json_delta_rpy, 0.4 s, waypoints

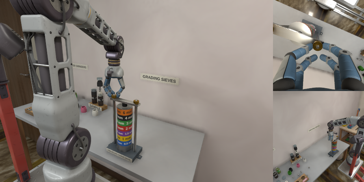R 622 60 321, 0 0 -100, -38 92 0, 22, tips 18 -21 147, 18 18 146, -18 11 145, -18 -11 145. Base. Camera 6 -414 599, 83 46 -32, 49 -87 3

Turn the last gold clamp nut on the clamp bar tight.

{"arm": {"position": {"x": -1.1, "y": -15.6, "z": -0.6}, "rotation": {"roll": 0.0, "pitch": 0.0, "yaw": -51.0}, "grip": 0.03, "thumb": {"thumb_x": 0.6, "thumb_y": 23.9, "thumb_z": -9.5}, "index": {"index_x": 0.0, "index_y": -29.4, "index_z": -14.5}, "middle": {"middle_x": 0.0, "middle_y": -23.0, "middle_z": -12.6}, "ring": {"ring_x": 0.0, "ring_y": 21.7, "ring_z": -11.8}}, "base": {"forward": 0.0, "left": 0.1, "turn_left": 0.0}}
